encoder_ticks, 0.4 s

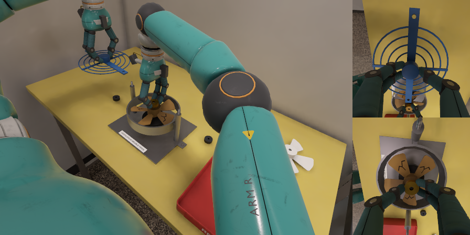R joints 143 -2 -81 42 110 -93 65, 442 244 112, 0 0 -100, 99 16 0, 21, tips 0 -20 145, 12 17 146, -12 18 147. L joints 11 113 35 91 -69 103 18, 436 474 181, 1 0 -100, 100 2 1, 26, tips 0 22 145, 12 -21 146, -12 -22 146. Torso joints 350. Base. Camera 111 -101 488, 58 44 -68, 65 -76 7
3679,2026,1129,2522,3302,988,2791,21,0,-20,145,12,17,146,-12,18,147,2175,3336,2448,3079,1268,3226,2249,26,0,22,145,12,-21,146,-12,-22,146,350,0,0,2048

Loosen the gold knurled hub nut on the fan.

3667,2023,1155,2521,3271,975,2210,6,0,2,135,12,2,140,-12,0,140,2174,3336,2448,3078,1268,3225,2249,11,0,3,138,12,-6,141,-12,-7,141,351,0,0,2048
